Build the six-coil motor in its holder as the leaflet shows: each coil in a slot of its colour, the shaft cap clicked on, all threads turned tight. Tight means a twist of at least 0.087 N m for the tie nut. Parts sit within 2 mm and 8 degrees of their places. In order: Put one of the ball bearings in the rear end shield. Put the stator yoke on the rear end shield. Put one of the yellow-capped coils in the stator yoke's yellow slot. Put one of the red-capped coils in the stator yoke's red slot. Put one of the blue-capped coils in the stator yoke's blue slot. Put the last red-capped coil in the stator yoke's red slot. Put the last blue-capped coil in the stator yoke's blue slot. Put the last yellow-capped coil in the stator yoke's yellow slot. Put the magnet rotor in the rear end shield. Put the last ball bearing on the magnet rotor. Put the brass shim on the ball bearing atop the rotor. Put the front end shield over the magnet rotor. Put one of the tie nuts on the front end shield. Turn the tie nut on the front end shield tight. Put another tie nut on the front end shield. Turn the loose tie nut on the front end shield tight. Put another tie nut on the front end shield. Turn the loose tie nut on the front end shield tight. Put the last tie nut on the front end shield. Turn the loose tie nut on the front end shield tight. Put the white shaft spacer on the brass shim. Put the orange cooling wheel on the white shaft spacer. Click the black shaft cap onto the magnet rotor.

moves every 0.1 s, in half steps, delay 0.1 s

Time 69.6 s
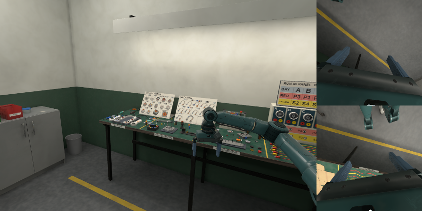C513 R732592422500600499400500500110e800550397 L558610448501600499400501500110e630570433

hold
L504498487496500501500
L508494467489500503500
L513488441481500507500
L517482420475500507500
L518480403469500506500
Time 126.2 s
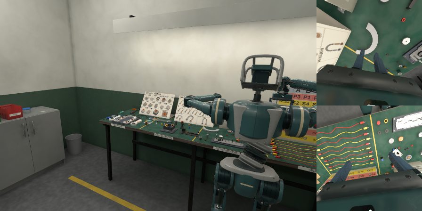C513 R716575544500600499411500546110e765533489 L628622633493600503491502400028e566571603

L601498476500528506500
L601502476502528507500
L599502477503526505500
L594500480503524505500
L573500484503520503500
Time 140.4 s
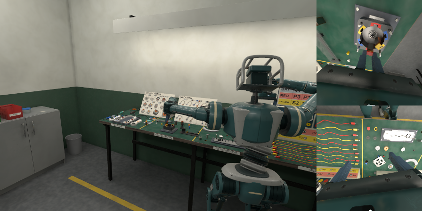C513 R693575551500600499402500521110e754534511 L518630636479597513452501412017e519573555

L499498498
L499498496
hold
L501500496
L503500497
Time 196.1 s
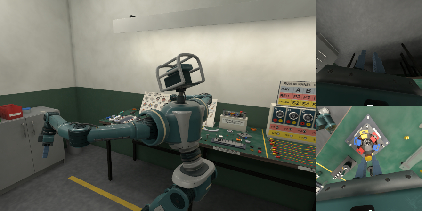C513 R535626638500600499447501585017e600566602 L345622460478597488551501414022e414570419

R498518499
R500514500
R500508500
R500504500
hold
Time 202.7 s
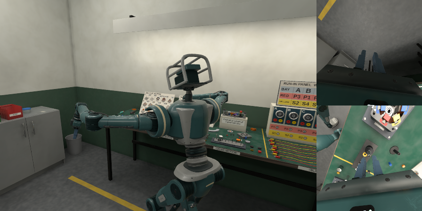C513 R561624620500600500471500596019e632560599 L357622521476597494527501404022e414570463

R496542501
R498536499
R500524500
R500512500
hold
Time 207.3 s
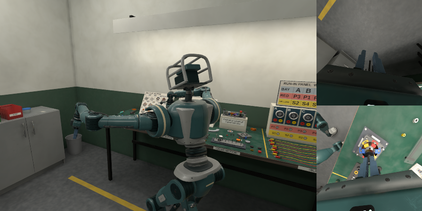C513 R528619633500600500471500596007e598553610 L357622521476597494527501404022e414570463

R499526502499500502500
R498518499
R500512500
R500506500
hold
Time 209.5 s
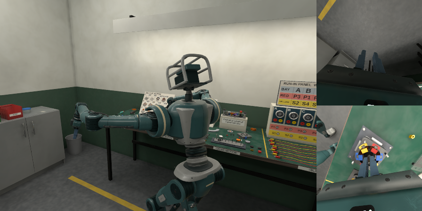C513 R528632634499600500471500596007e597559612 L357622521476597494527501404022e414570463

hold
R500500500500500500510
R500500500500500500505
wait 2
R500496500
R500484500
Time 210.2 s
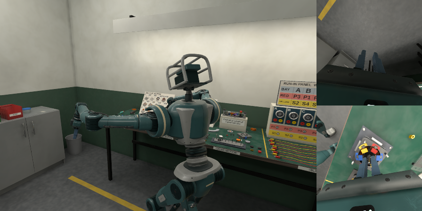C513 R528632634499600500471500596012e597559612 L357622521476597494527501404022e414570463

R500470500e501482496
R501458498e504478495
R501456498e504480495
R500462500e504482495
R499474502
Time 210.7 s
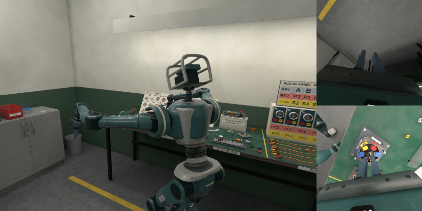C513 R528625634499600500471500596012e598555611 L357622521476597494527501404022e414570463

hold
R500498500
hold
hold
B501501500
B504502500
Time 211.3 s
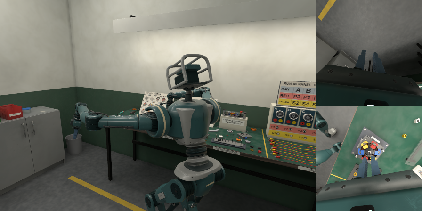C513 R528621634499600500471500596012e598553611 L357622521476597494527501404022e414570463

B509504500
B514507501
B519509501
B523511501
B528513500
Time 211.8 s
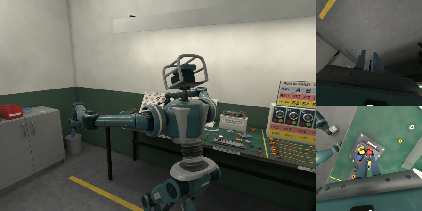C513 R521621638499600500471500596012e593553614 L351622524476597494528501404022e409570466

B532515500
B536517501
B541519501
B545521501
B548523501
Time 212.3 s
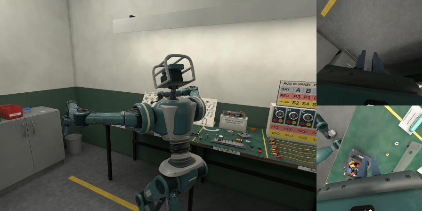C513 R504621649499600500471500596012e576553624 L333622535476597494528501404022e392570476

B551525502
B554526501
B557527501
B559528501
B562529502
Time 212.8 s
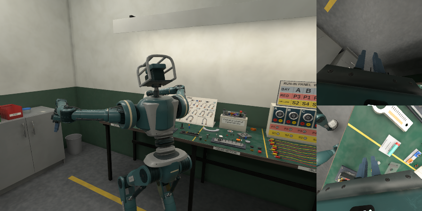C513 R476621666499600500470500595012e550553641 L306622551476597494528501404022e366570492

B564531502
B566532502
B568532501
B568532501
B568532502
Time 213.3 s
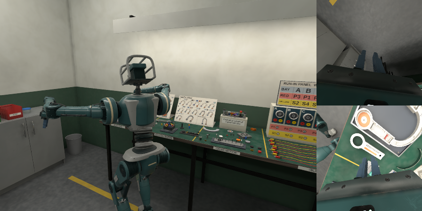C513 R446621683499600500470500595012e517553661 L277622568476597494529501404022e334570511

B569533502
B570533502
B570533501
B568533502
B567532502
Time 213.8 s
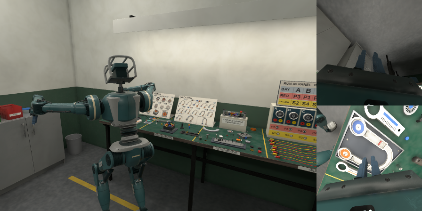C513 R407621707499600500469500595012e481553683 L239622590476597493529501404022e300570532

B566532502
B565531501
B563530501
B561529501
B558527501
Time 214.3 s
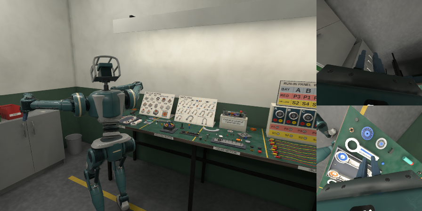C513 R374621726499600500468500595012e448553703 L206622608476597493530501405022e267570551

B555526501
B553525502
B549523502
B545521501
B541520501
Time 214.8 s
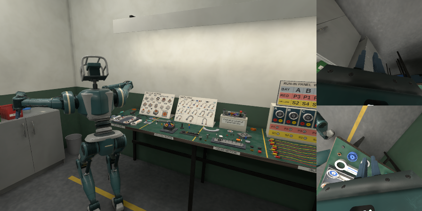C513 R348621741499600500468500595012e420553720 L181622622476597493530501405022e240570566

B537518501
B533516501
B529514500
B525511500
B520509500
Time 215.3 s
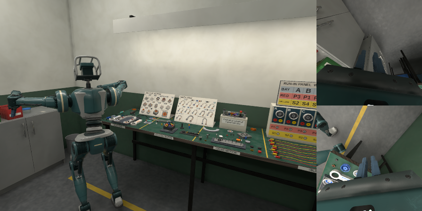C513 R329621752499600500468500595012e401553730 L162622633476597493531501405022e222570577

B515507501
B510505501
B506503500
hold
hold
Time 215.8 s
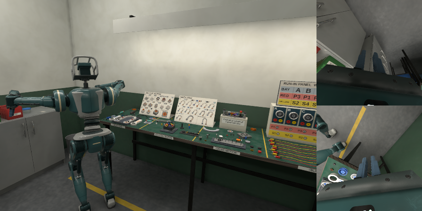C513 R323621755499600500468500595012e394553735 L156622636476597493531501405022e215570581

hold
hold
hold
R525500516500492500503
R552500534500484500505
R577502550500478500500
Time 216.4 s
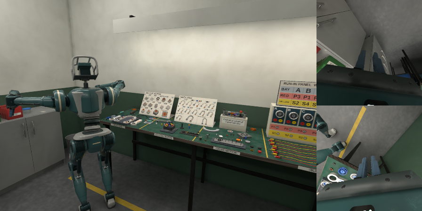C513 R323621756499600500467500594012e395554734 L156622636476597493531501405022e215570581

R588502555501476498503
R594502557501474498500
R595500559502472499500e556512485
R597500562502472501500e550512486
R595500561501474498505e542510485
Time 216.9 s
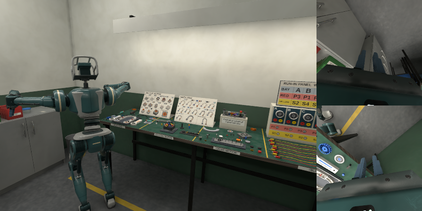C513 R348621770499600500446500584020e411558732 L156622636476597493531501405022e215570581

R595502559501474498500e535512487
R595502559501472498503e528512490
R595502559501472498500e521510492
R595502559501472498503
R595502559502472499500
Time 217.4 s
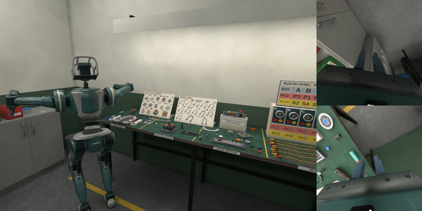C513 R373622786499600499427500568028e420561728 L156622636476597493531501405022e215570581

R595502561502472499503
R595504561502472499500
R587510557501472498500
R562538539501482498500
R529562521501490498500
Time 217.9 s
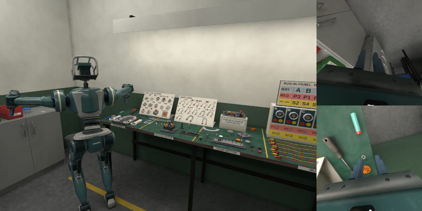C513 R398623801499600500412500548034e419564730 L156622636476597493531501405022e215570581

R508564509
R499548502
R500524500
R500508500
hold
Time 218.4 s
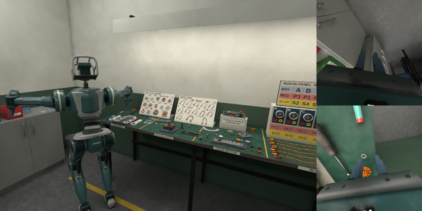C513 R402635804500600500410500544034e416569731 L156622636476597493531501405022e215570581

hold
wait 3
R515502498500500500497
R530508498502500501496
R534524498
R526540497
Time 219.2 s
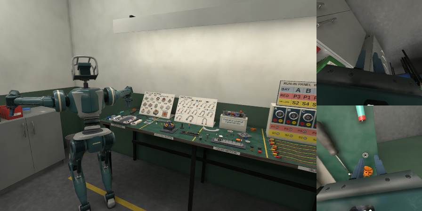C513 R405636803500600500410500544030e418570731 L156622636476597493531501405022e215570581

R515552498
R504552499
R498542499
R498526499
R499512502
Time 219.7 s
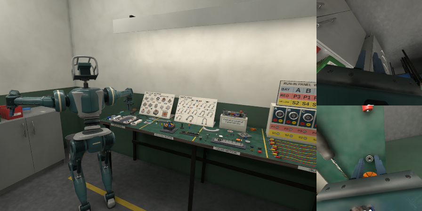C513 R408648803500600500410500544030e418575731 L156622636476597493531501405022e215570581

hold
hold
hold
R500500500499500502480
hold
hold
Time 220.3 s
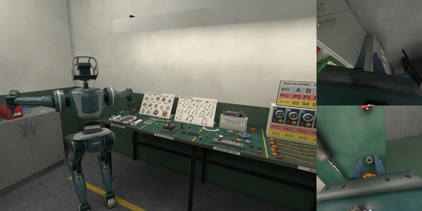C513 R408650803500600501410499544025e417576731 L156622636476597493531501405022e215570581

hold
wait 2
R500482500
R500460500e507474498 Le499500502
R501434498
R501418498
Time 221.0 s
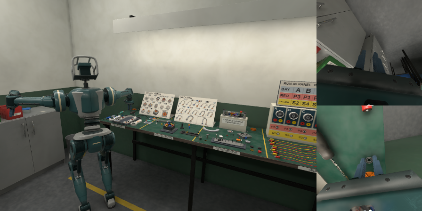C513 R408647803499600500410499544021e418573731 L156622636476597493531501405022e215570581

R502412499
R502412501
R502428501
R500450500
R500474500
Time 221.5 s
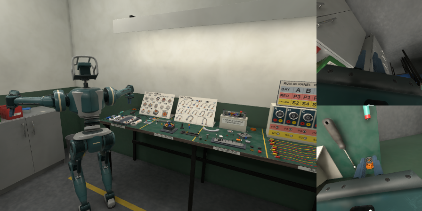C513 R408624803499600500410499544021e420565729 L156622636476597493531501405022e215570581

hold
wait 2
R500500500
R497500497501502498500
R482498482501504498500
R462498466500506500500
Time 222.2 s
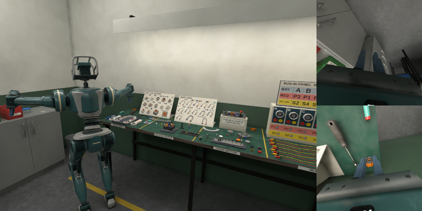C513 R408621803500600500410499544021e421564729 L156622636476597493531501405022e215570581

R442496448499510502500
R429496435499514502500
R421494427499514502500
R420496426498514501500e519494485
R421496427498514501500
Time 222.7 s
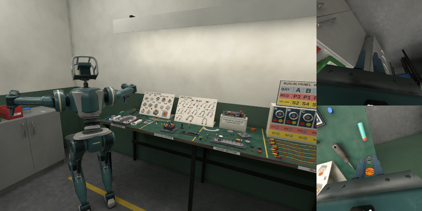C513 R393620789500600501415499553021e430564723 L156622636476597493531501405022e215570581

R420496426498516501500
R421496427498516501500
R423496429498514501500
R436496440498510501500
R451498454498508501500
